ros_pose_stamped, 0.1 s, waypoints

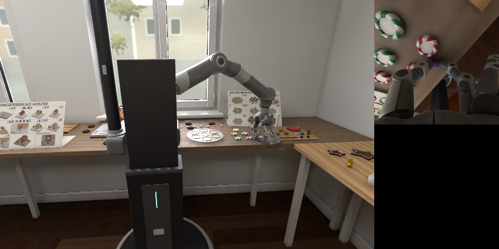R 282 -641 25, -3 6 -100, -90 -43 0, 12, tips 0 -20 176, 30 118 163, 0 15 179, -30 116 164. Base. Camera -809 -78 505, 94 -8 -32, -9 -100 -1
pose: {position: {x: 0.2821, y: -0.6412, z: 0.0246}, orientation: {x: -0.845, y: 0.533, z: 0.027, w: 0.019}}
gripper: {position: 0.0124}
thumb: {thumb_x: 0.0000, thumb_y: -0.0204, thumb_z: 0.1764}
index: {index_x: 0.0303, index_y: 0.1185, index_z: 0.1625}
middle: {middle_x: 0.0000, middle_y: 0.0153, middle_z: 0.1786}
ring: {ring_x: -0.0303, ring_y: 0.1164, ring_z: 0.1640}
base: {forward: 0.0000, left: 0.0000, turn_left: 0.000}

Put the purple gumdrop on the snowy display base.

pose: {position: {x: 0.2801, y: -0.6409, z: 0.0259}, orientation: {x: -0.845, y: 0.534, z: 0.031, w: 0.019}}
gripper: {position: 0.0000}
thumb: {thumb_x: 0.0000, thumb_y: -0.0159, thumb_z: 0.1754}
index: {index_x: 0.0303, index_y: 0.1155, index_z: 0.1651}
middle: {middle_x: 0.0000, middle_y: 0.0095, middle_z: 0.1768}
ring: {ring_x: -0.0303, ring_y: 0.1140, ring_z: 0.1656}
base: {forward: 0.0001, left: 0.0000, turn_left: 0.000}
